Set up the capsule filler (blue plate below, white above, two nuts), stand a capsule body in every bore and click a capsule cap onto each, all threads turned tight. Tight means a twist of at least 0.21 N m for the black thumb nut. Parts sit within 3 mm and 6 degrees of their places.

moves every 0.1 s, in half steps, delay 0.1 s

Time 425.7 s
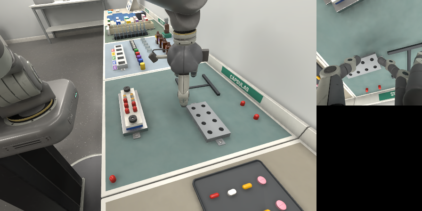C541 R520579354504600500514499599045t500465676i530622659m500533678r470621661e445482290

R599500484499480494500e551534517
R598498486501480496500e552536520
R599498484501482496500e552538523
R599500484499482494500e553540525
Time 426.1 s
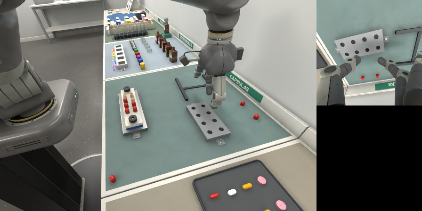C541 R542579350506600501499499600045t500465676i530622659m500533678r470621661e457490294

R598500486499480494500e552542530
R598500486501480496500
R599502484501482496500
R594516486499484494500
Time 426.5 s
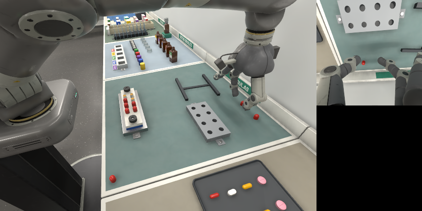C541 R564579347508600502484499599045t500465676i530622659m500533678r470621661e469499301

R582530489499484494500
R550540493501490496500
R519542496
R503526499e505516489
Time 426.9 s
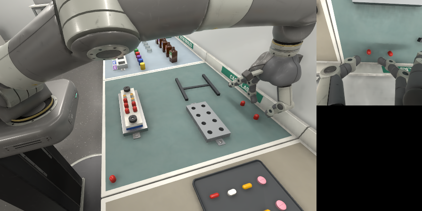C541 R579586345509600503475499597045t500465676i530622659m500533678r470621661e479510310

hold
hold
hold
R499512502500500500500t500508500i500503498m500492500r500504496
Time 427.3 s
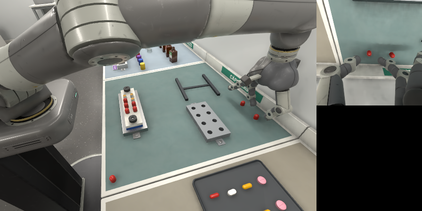C541 R579588345510599503475500597045t500465676i530622659m500533678r470621661e479512309

R499522502t500511500m500489500
R500524500t500511500m500489500
R499522497t500511500m500489500
R498518499t500502500m500499500
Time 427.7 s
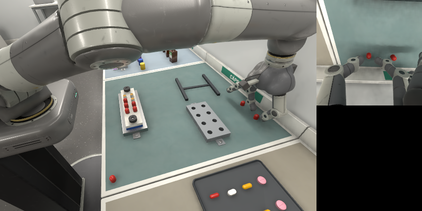C541 R579592345510599503475500597027t500474676i530624657m500524678r470620661e480514309

R500512500t500503499i500498502m500495498r500503497
R500506500t500503500i500501500m500497500r500505496
hold
Rt500504500m500498501
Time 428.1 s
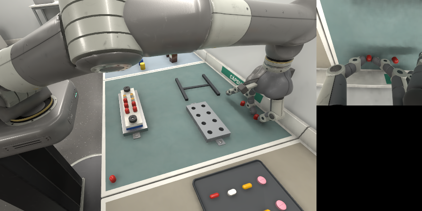C541 R579595345510599503475500597015t500479675i530625657m500518677r470620661e480515308

Rt500504500m500497500
Rt500503499i500499500m500495498r500501499
R500496500t500505498i500496503m500490496r500497502
R500478500t500508496i500493506m500486494r500493506
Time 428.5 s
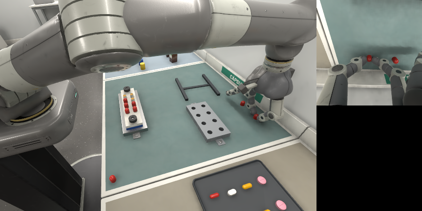C541 R579595345510599503475500597011t500482675i530622659m500516678r470622659e480515308

R497454501t500508497i500493506r500492507
R488430504500502500500t500508497i500494504r500494505
R475422505500506500500i500494504r500494504e477456494
R446446509500512500500i500495503e462450470
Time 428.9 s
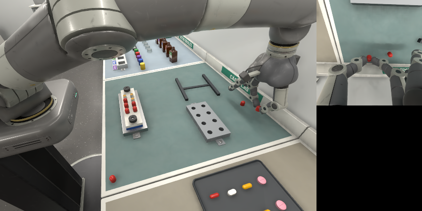C541 R578586345510599503475500597009t500483675i530613667m500514677r470613666e478510309

R416480514500516500500i500493504r500497502e450448452
R402494517499518502500i500493504e446450452
R400498520501520503500i500493504
R400500520502522501500i500494503
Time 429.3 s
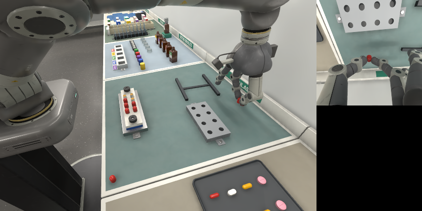C541 R559578348511599501489501599009t500483675i530604672m500514677r470605672e468498300

R398502519502522501500
R398500519501520503500i500496502e446460476
R400500520501520503500i500496502e448464480
R401500518501520503500e448464484
